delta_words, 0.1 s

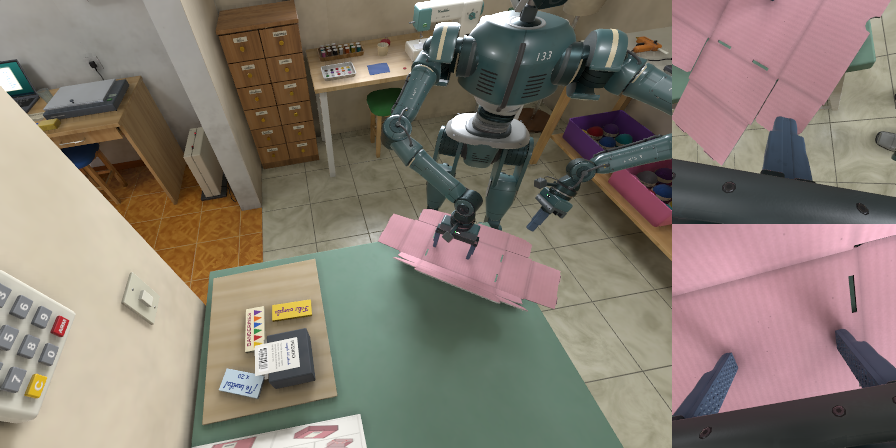R 314 911 603, -5 100 -8, -87 0 49, 100. L 561 851 635, -45 84 -31, 14 41 90, 0. Base. Camera 1727, -6 78 63, 100 8 0

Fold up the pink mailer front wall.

R down 10 tipaway 0 L right 2 down 39 away 36 tipnear 3 ccw 3 tipleft 6 B500500500
